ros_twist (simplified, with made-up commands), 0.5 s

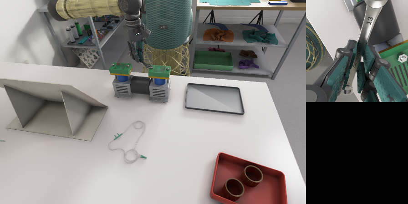R 687 -80 177, 0 0 -100, 69 -72 0, 13. Base. Camera 1403 112 603, -69 -13 -71, -13 99 -5

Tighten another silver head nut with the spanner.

twist: {linear: {x: 0.014, y: 0.022, z: -0.001}, angular: {x: 0.00, y: 0.00, z: 0.00}}
gripper: {position: 0.000}
cmd_vel: {linear: {x: 0.000, y: 0.000}, angular: {z: 0.000}}
